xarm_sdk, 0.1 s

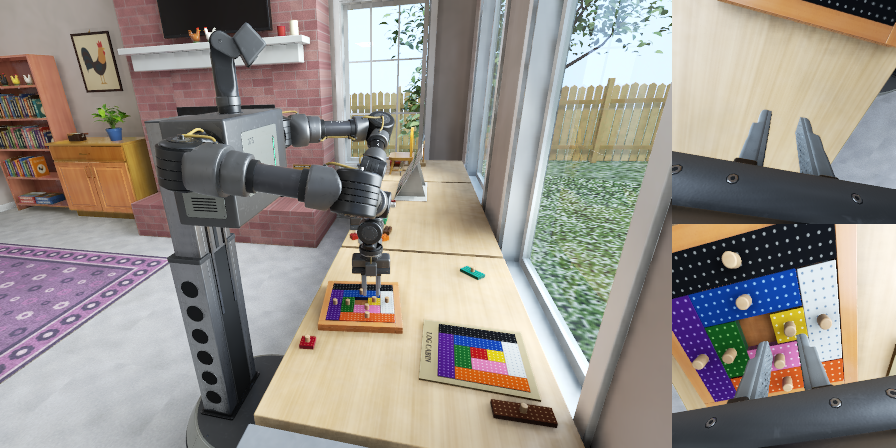R 440 7 788, 0 0 -100, 99 14 0, 28. L 388 233 830, 0 0 -100, -99 -13 0, 28. Base. Camera 580 -910 1382, -24 90 -37, 97 24 -4
right.set_servo_cartesian([439.8, 7.5, 787.7, 179.8, 0.1, 98.1])
right.set_gripper_position(215)
left.set_servo_cartesian([388.0, 232.5, 829.7, -179.8, -0.1, -82.5])
left.set_gripper_position(215)
base.move(0.0, 0.0, 0.0)

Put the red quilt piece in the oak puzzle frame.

right.set_servo_cartesian([416.4, -25.8, 812.7, 179.8, 0.1, 97.6])
left.set_servo_cartesian([387.8, 232.1, 829.9, -179.8, 0.1, -82.5])
